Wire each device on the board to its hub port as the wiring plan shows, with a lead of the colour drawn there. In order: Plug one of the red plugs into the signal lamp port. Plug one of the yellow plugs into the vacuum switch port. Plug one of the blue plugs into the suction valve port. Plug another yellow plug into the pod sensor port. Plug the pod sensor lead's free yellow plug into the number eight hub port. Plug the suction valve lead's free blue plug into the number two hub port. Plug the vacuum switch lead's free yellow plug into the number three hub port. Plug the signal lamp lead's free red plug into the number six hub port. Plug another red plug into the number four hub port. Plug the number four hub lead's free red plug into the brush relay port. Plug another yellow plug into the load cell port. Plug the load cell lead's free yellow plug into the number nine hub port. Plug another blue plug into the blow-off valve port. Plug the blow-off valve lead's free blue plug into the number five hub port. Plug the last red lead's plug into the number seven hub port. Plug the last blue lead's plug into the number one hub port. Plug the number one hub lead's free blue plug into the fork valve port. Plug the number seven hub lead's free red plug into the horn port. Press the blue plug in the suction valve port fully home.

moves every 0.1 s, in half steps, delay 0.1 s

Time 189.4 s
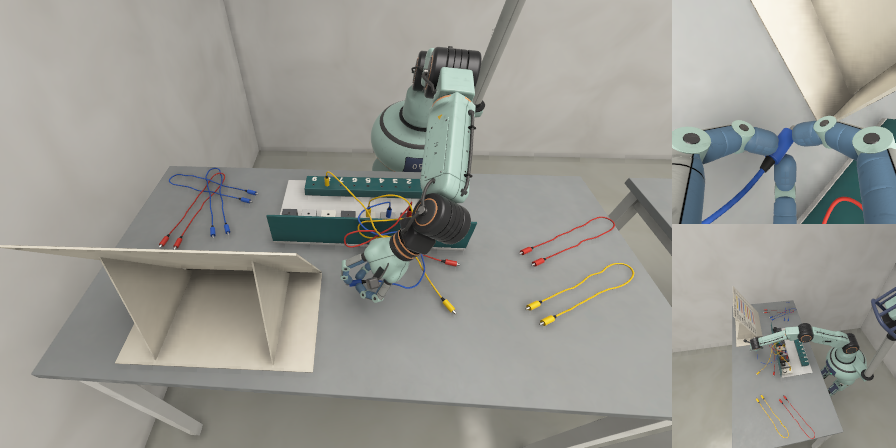C548 R506650341445583501463474589015t500486632i517508640m488508632e557574420

R557432573495510476500
R558438579494512474500
R554442584494512472500
R553448590495512470500
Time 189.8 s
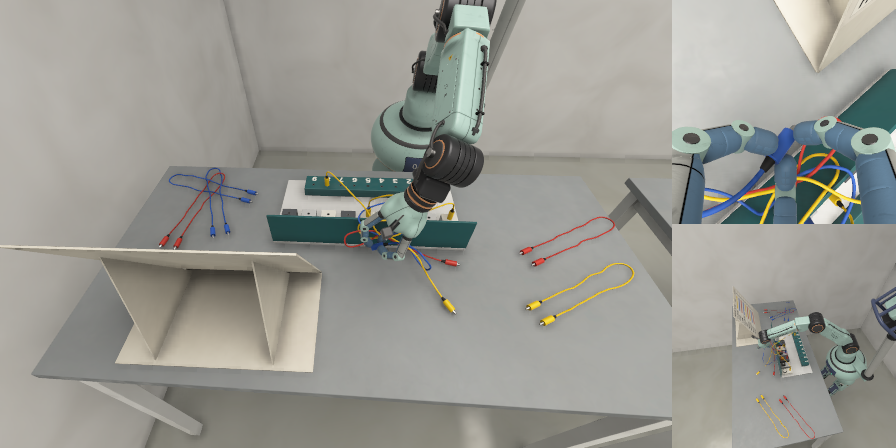C548 R519636357459591500465485593015t500486632i516508641m488509632e561550433

R552454594493514468500
R551460598493514468500
R549466600493514468500
R545472601494514466500
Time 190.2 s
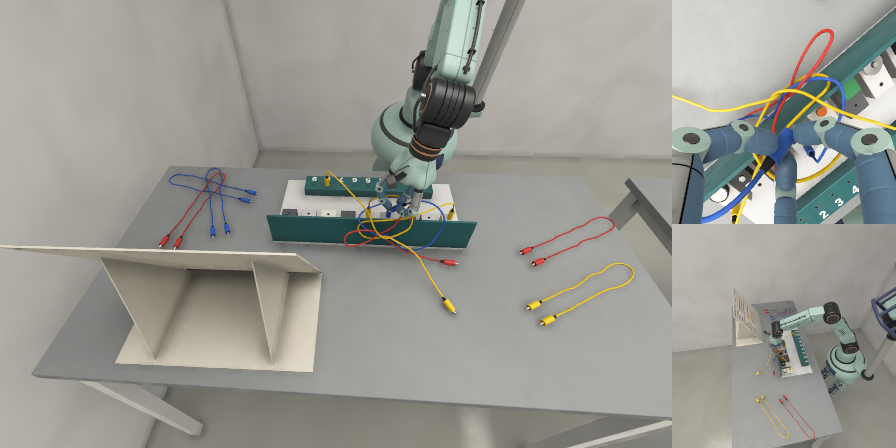C548 R531627377480598497472497596015t500486632i516508641m488509632e564532453

R544478603492514463500
R542488604492516463500
R540498604492516463500
R538510603493514461500
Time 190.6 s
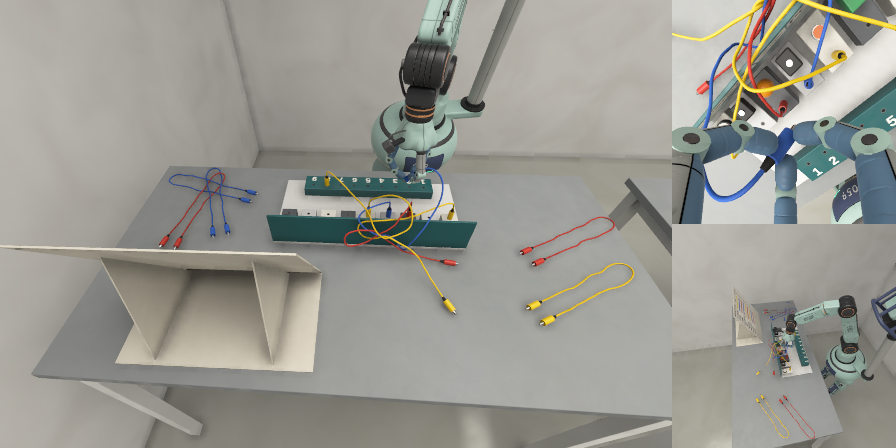C548 R542624402508599490485511598015t500486632i516508641m488509632e568520477

R534524602491514461500
R528546593492514465500
R523564579493514468500
R514576557496510474500
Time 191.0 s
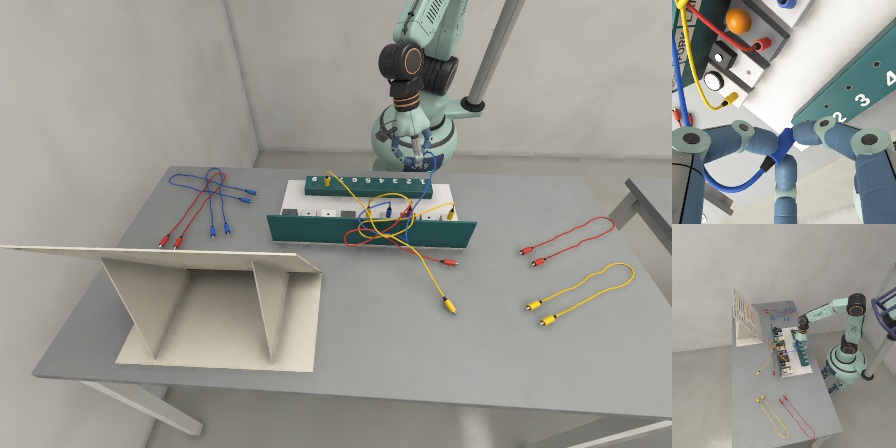C548 R549633422532593481500520598015t500486632i516508641m488509632e570517485

R508580537497506485500
R505574522499502494500
R504556511500500498500
R501530504
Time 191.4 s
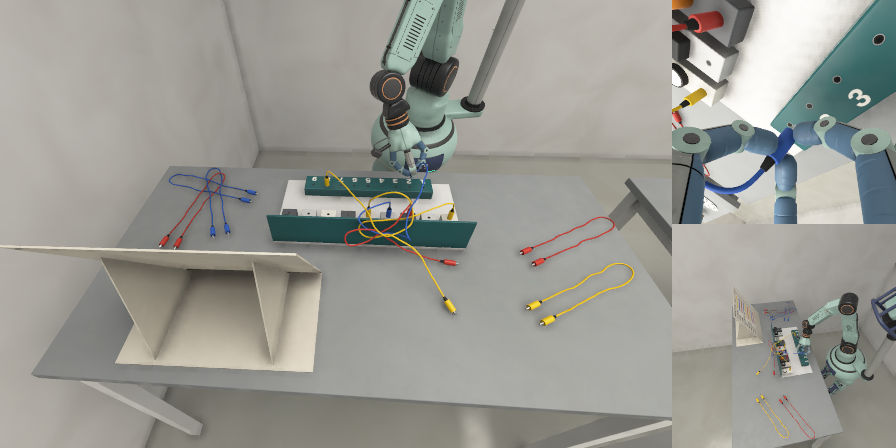C548 R551647427538590479504522598015t500486632i516508641m488509632e563520478

hold
R500500500
hold
R500502500
R502516499501502496500
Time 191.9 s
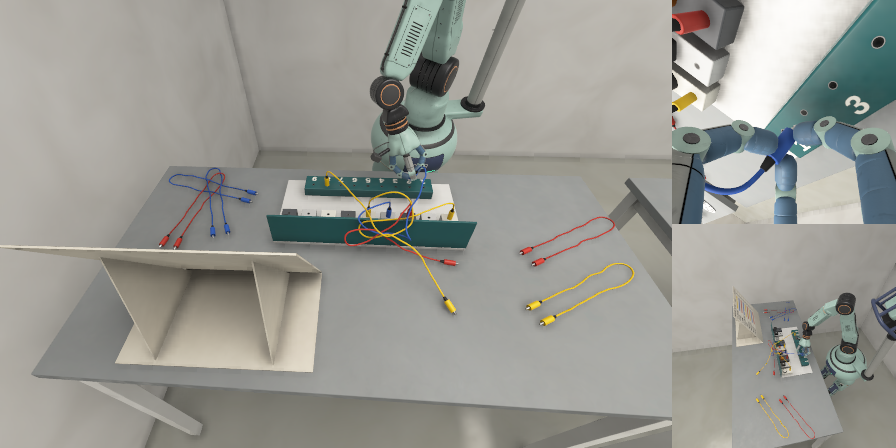C548 R551649427538590479504521598015t500486632i516508641m488509632e561521475

R506528499500502490500
R504526501
R500516500
R500510502
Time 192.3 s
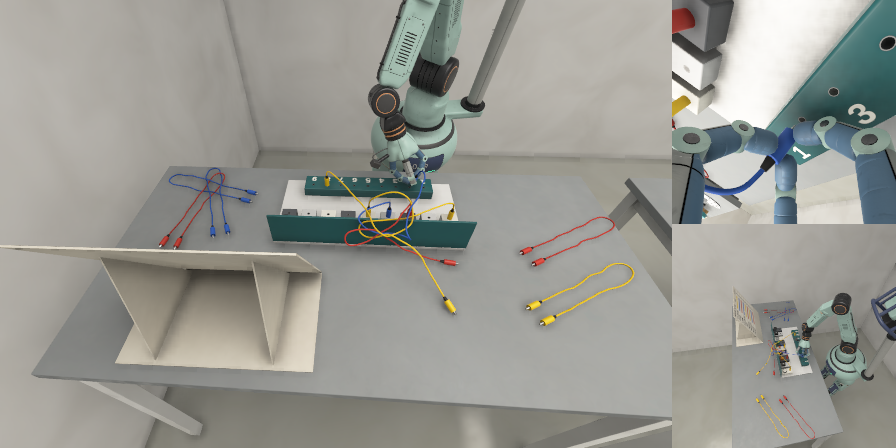C548 R552654427542588479506521598015t500486632i516508641m488509632e557523470

R498510501502500500500
R493506504505500505500
R490502506506500512500
R493500504509500516500
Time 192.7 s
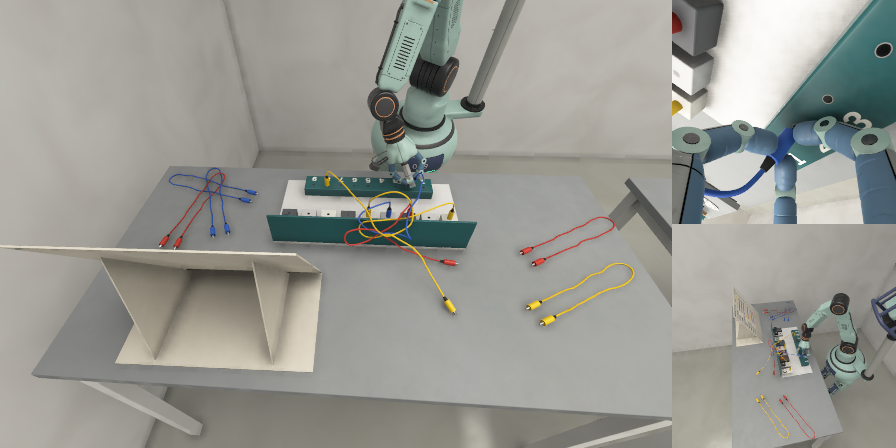C548 R551656428540589480505519598015t500486632i516508641m488508632e556524469

R493500503510500519500
R496500501512500521500
R498500501512500521500
R500500500507500514500
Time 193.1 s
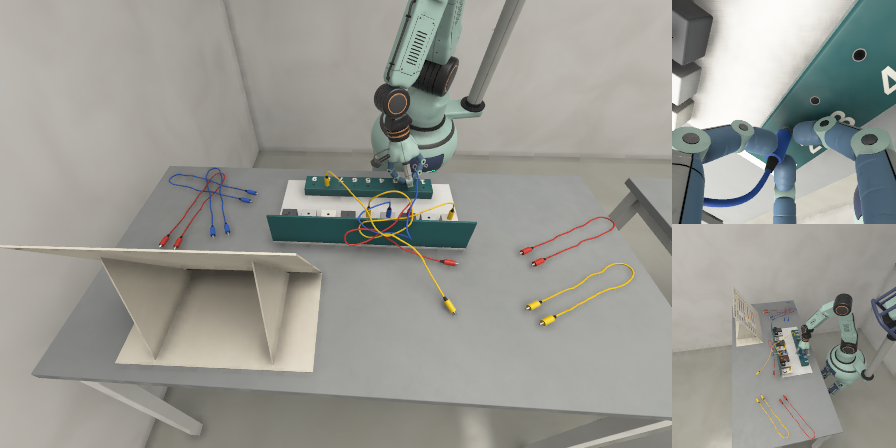C548 R549656429528595486503513599016t500486632i516508641m487508632e561522471

R500500500503500505500
hold
R500502500
hold
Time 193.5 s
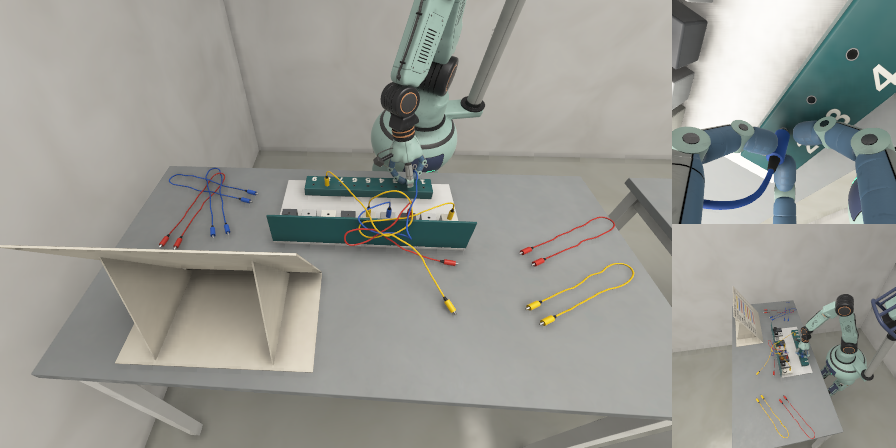C548 R549656429522597490503510599016t500486633i516508641m487508632e563522472

R500502500500500502500
R500504500
R500508500500500502500
R500510500
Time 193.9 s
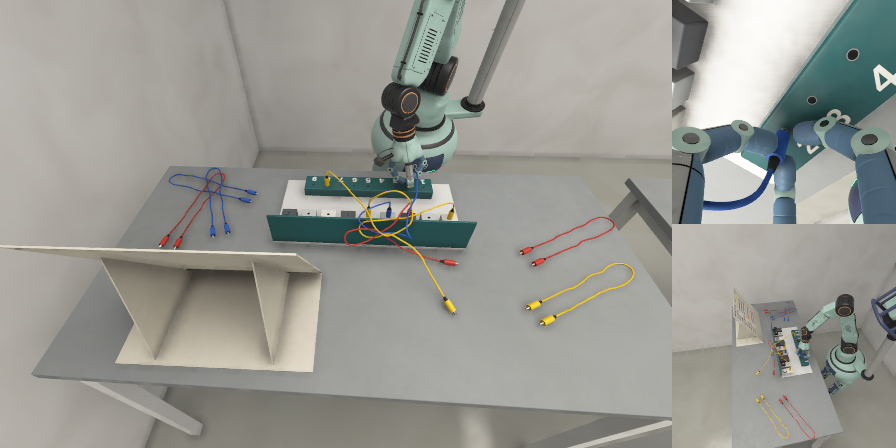C548 R549656429521597489503510599016t500486632i516508641m487508632e563522472

R500510500
R500510500
hold
hold
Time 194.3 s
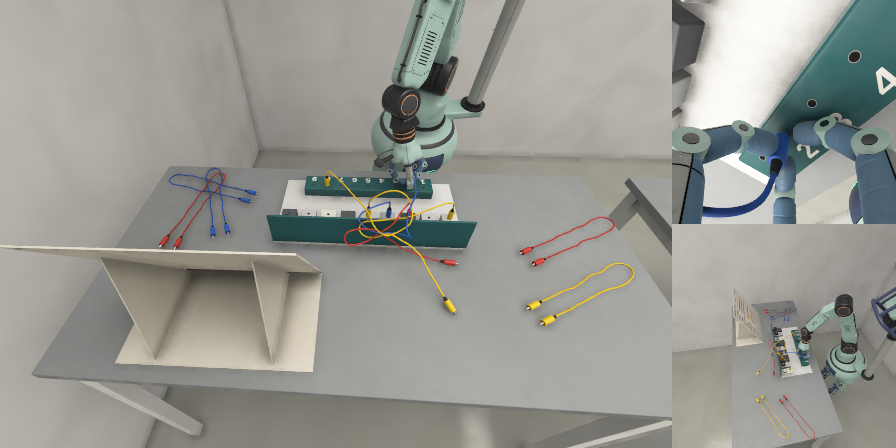C548 R549657429521597489503510599015t500486631i516508641m488508631e563522471

hold
R504506499502500511500
R507508497504500519500
R505508497503500515500
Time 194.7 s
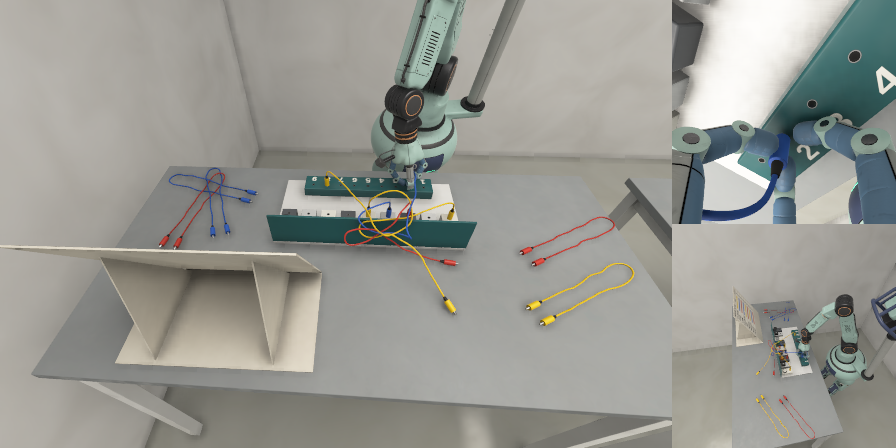C548 R549658429516598490502510600015t500486631i516508641m488508631e563522471

hold
hold
hold
R500506500
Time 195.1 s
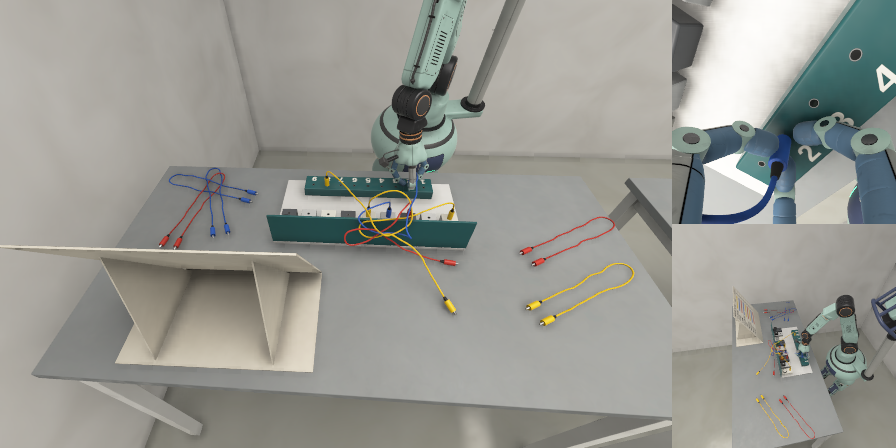C548 R550658428512599491502509600014t500487631i516508641m488508631e565522472

hold
Rt500503499m504496498
R500502500t500501499m502498499
R500496498t500499500i501501500m499500500
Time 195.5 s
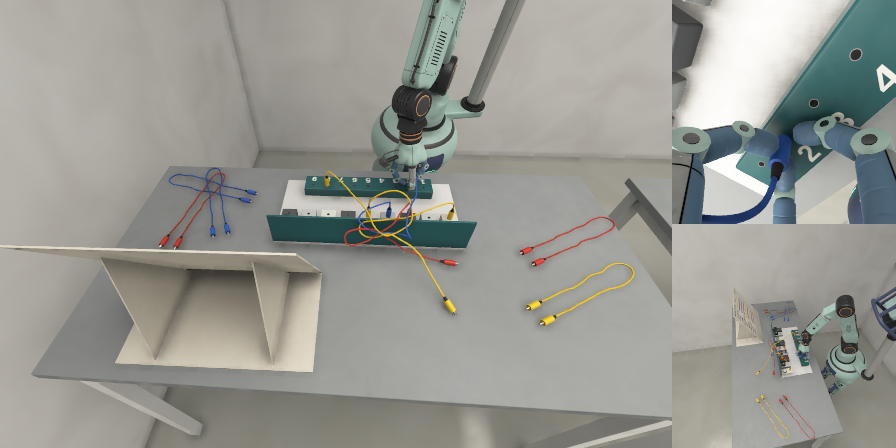C548 R550658428512599491502509600014t500487631i515508641m488508631e565522472

R503488497t500497500i503502500m497501500
R503478497501500502500t500495500i505503499m496502500
R502470499503500503500t500494500i507504495m494503500
R502470500504500501500t500498501i502501494m497501501
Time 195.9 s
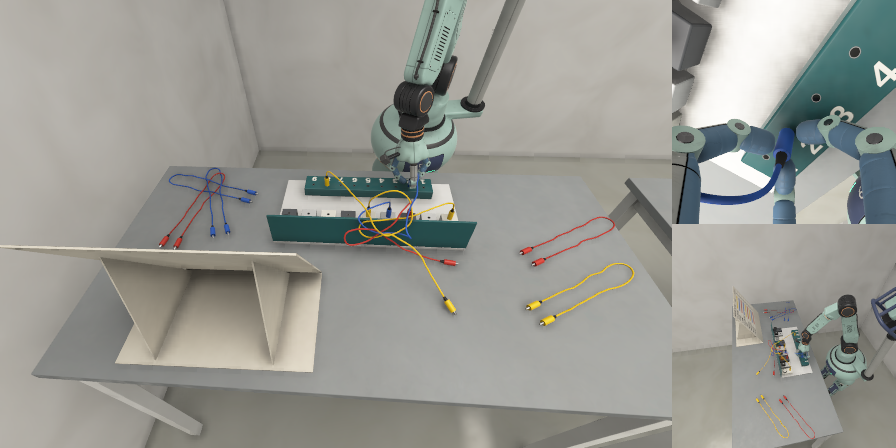C548 R550655428511599492502508600022t500482631i519510641m485509631e566521474

R500480500i499500494m500500501
Rt500501501i497499496
Ri497499498
Ri498499499
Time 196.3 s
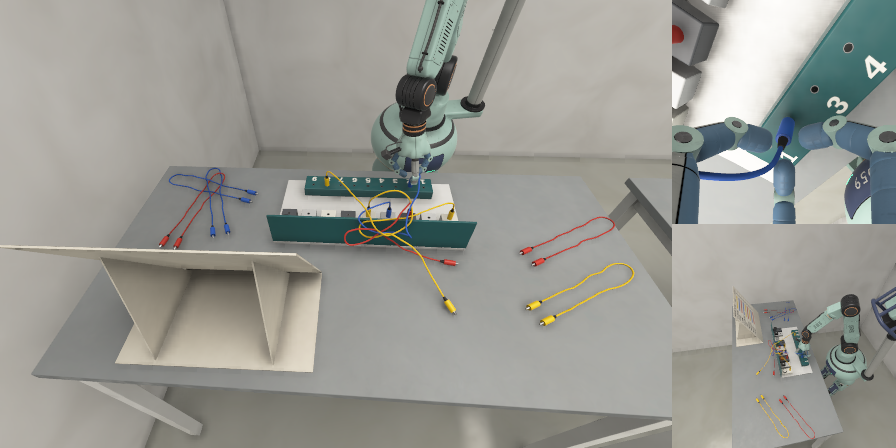C548 R550651428511599493502507600024t500481632i518511634m483510632e568519477

Rt500504500i495497499m504498500
R500500498i495497499
R501500494t500504500i495497499m504497500
Rt500504500i496497500m504497500
